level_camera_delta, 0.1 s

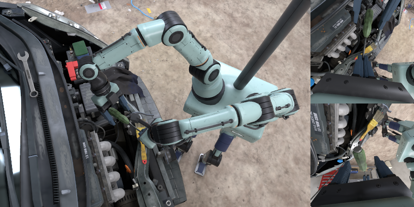R -54 940 431, 44 83 -35, 63 -1 78, 70. L 42 927 352, -29 91 31, 62 -7 78, 5. Camera 1982, 8 89 46, 100 -9 0

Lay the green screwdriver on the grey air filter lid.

R500502500500500500500 L500500500500500500495
